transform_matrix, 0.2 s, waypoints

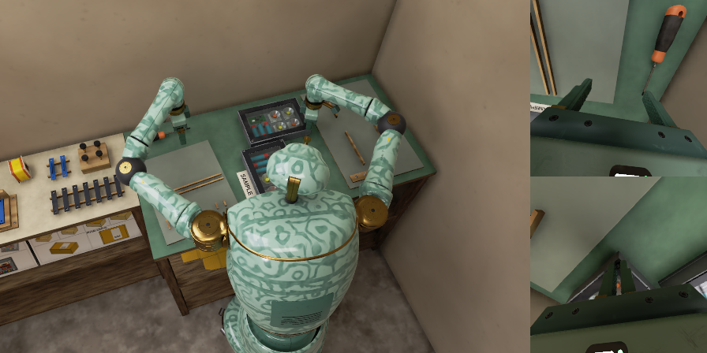R 620 -175 855, 0 1 -100, -95 32 0, 8. L 599 320 908, 0 0 -100, 98 21 0, 90. Base. Camera -387 210 2138, 52 -12 -85, -14 -99 5
right matrix: -0.321 -0.947 0.001 0.620 -0.947 0.321 0.005 -0.175 -0.005 0.001 -1.000 0.855; gripper: 0.008
left matrix: -0.210 0.978 -0.004 0.599 0.978 0.210 0.003 0.320 0.003 -0.003 -1.000 0.908; gripper: 0.090
base: 0.000 0.000 0.000

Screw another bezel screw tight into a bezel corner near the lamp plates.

right matrix: -0.758 -0.653 0.003 0.621 -0.653 0.758 0.004 -0.175 -0.005 0.001 -1.000 0.857; gripper: 0.007
